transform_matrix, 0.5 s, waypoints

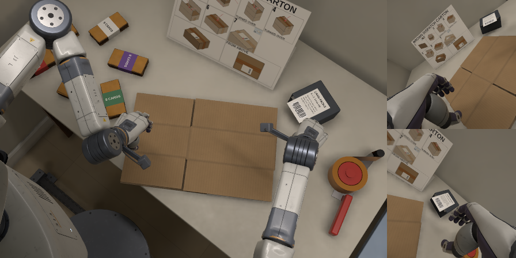R 736 -220 180, 0 0 -100, 97 25 0, 48, tips 16 18 124, 21 80 126, 4 83 125, -12 83 122, -27 85 110. L 402 76 173, 0 -1 -100, -93 -36 0, 48, tips 16 -18 124, 21 -80 126, 4 -83 125, -12 -82 122, -27 -85 110. Base. Camera 273 -303 1317, 22 25 -94, 76 -65 0
right matrix: -0.249 0.969 0.002 0.736 0.969 0.249 -0.002 -0.220 -0.002 0.001 -1.000 0.180; gripper: 0.048; thumb: 0.016 0.018 0.124; index: 0.021 0.080 0.126; middle: 0.004 0.083 0.125; ring: -0.012 0.083 0.122; little: -0.027 0.085 0.110
left matrix: 0.365 -0.931 0.002 0.402 -0.931 -0.365 -0.007 0.076 0.007 0.001 -1.000 0.173; gripper: 0.048; thumb: 0.016 -0.018 0.124; index: 0.021 -0.080 0.126; middle: 0.004 -0.083 0.125; ring: -0.012 -0.082 0.122; little: -0.027 -0.085 0.110
base: 0.000 0.000 0.000

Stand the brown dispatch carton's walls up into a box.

right matrix: -0.248 0.969 -0.005 0.736 0.969 0.248 0.005 -0.220 0.006 -0.004 -1.000 0.166; gripper: 0.055; thumb: 0.015 0.012 0.125; index: 0.021 0.082 0.126; middle: 0.004 0.082 0.125; ring: -0.012 0.082 0.122
left matrix: 0.548 -0.836 0.003 0.377 -0.836 -0.548 0.001 0.161 0.001 -0.003 -1.000 0.165; gripper: 0.054; thumb: 0.015 -0.012 0.125; index: 0.021 -0.081 0.126; middle: 0.004 -0.082 0.125
